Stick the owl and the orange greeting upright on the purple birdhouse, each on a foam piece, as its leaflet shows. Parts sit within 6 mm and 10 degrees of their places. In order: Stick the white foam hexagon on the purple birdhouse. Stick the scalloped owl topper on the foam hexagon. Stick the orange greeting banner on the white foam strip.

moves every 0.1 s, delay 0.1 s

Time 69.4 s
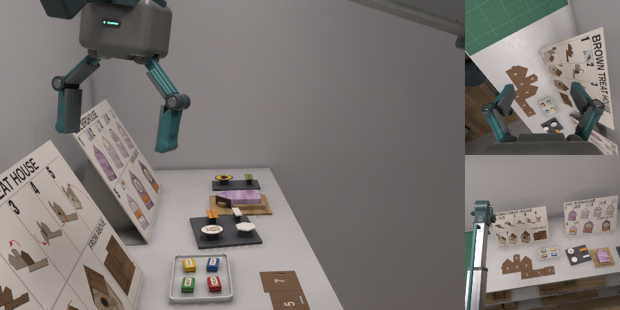C514 R476528364486599492405489530096e508479367

hold
R500500505500501501500
R499500514499504502500
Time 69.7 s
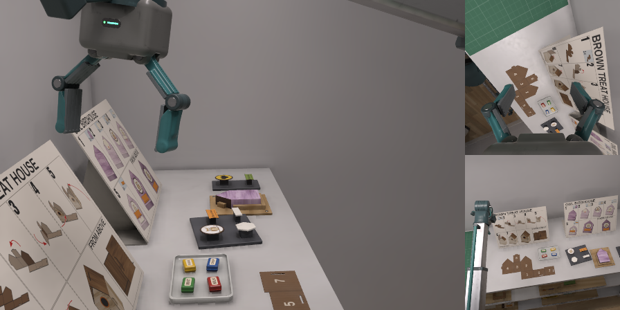C514 R476528364486599492405489530096e508479368

R498501527498507503500
R497502541496511505500
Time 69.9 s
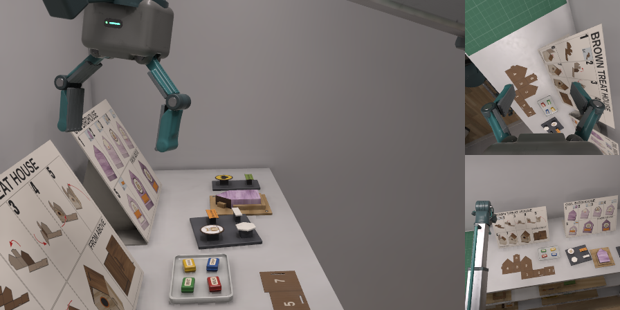C514 R476528367485599492406488532096e508479369

R498504554495514507500
R499506564494517508500
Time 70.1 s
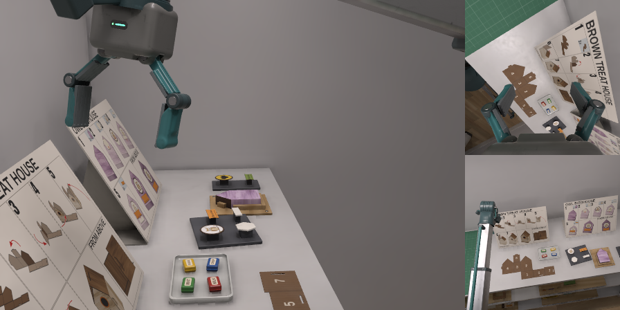C514 R475528373482598491408486538096e509480374

R500508570494519509500
R501510572494520509500
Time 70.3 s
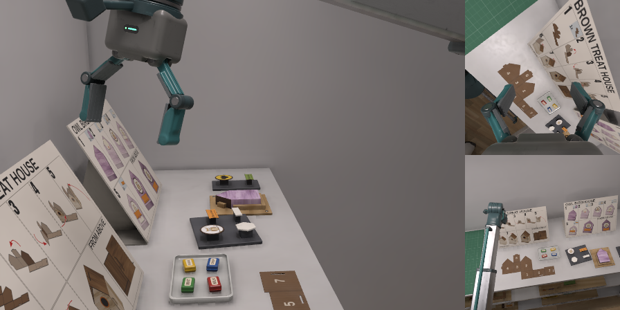C514 R475529384476597490413484547096e511481383

R503513573494520510500
R506516573493520510500
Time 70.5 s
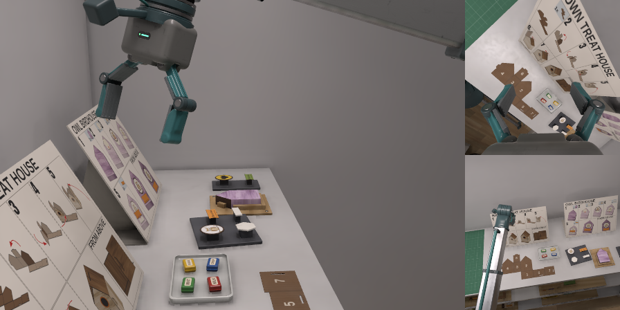C514 R475531395471595489420481557096e514483394

R508518572493520510500
R509521572493521509500
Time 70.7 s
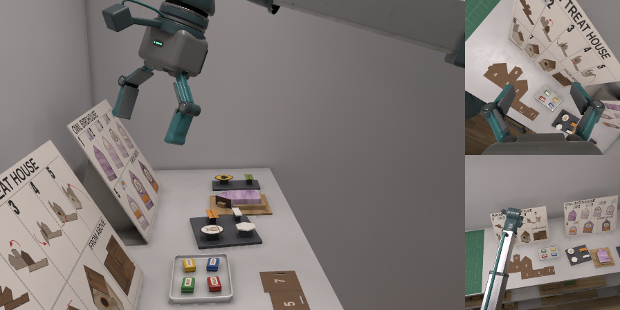C514 R476533407464593489428480566096e518486404

R511522570494521509500
R512524570494521509500
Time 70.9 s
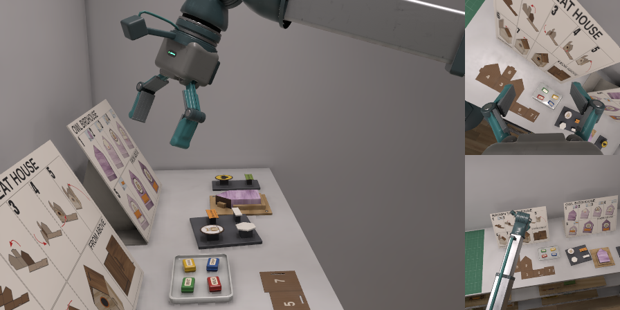C514 R477537419459590490437479575096e522491414

R514527569494521509500
R516528568494521509500
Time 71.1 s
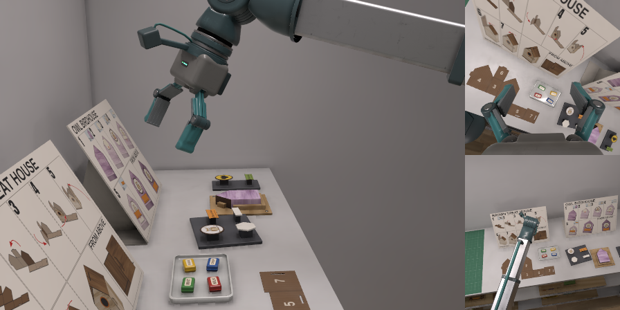C514 R479541430453588492447479582096e527495423

R518530566494521509500
R519532565494520509500
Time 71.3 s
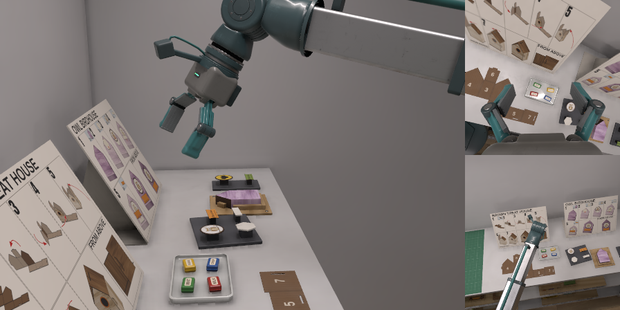C514 R481545441448585495458480589096e532500432

R520533564494520510500
R521535563494520509500
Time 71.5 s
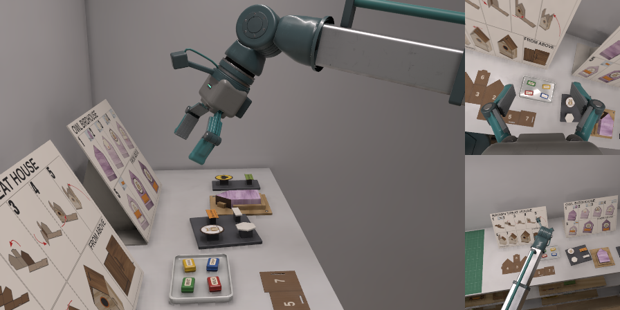C514 R484550451443582497469482593096e537506439

R522536562494520509500
R523537560494520509500
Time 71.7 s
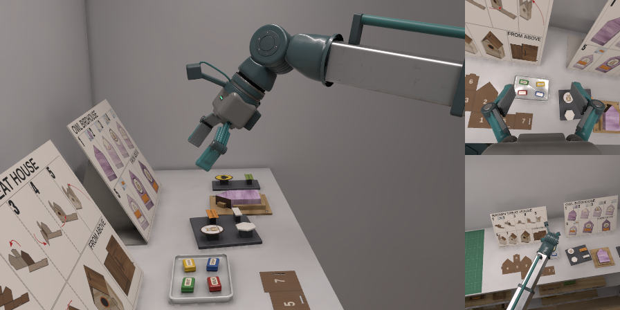C514 R487556461439579501481484597096e542513447

R525539559494520509500
R526540558494520509500
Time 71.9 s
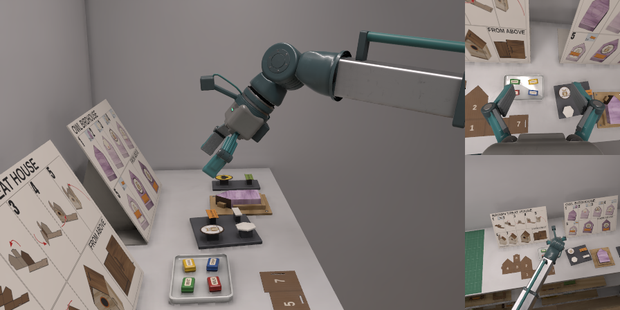C514 R491562471436576505492487599096e547520453

R527541557494520509500
R527542555494520510500
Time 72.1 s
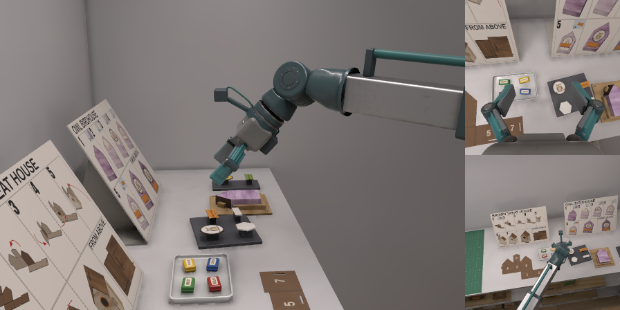C514 R495569480433573510504490599096e552527459

R526540549495518509500
R523534542496515507500
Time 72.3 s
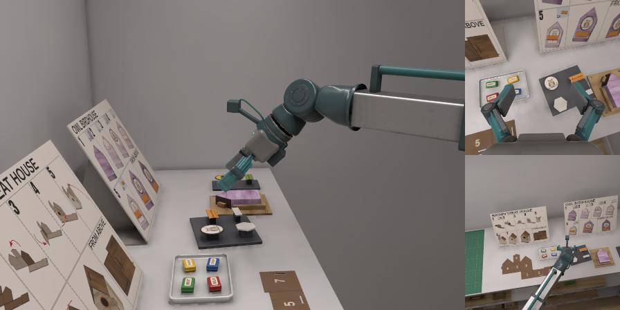C514 R499575489430570515515494599096e557534465

R517525531497512505500
R512518522498508503500
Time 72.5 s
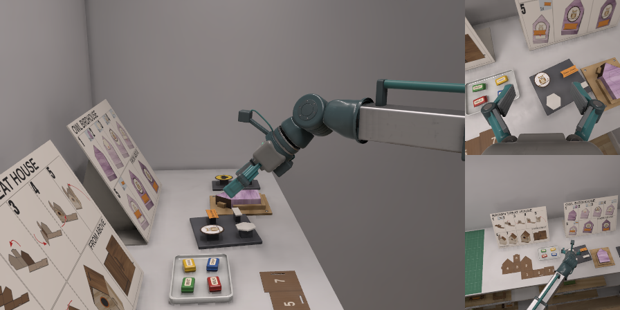C514 R503581496429568519523498597096e562541469

R508512514499505502500
R506508509499503502500
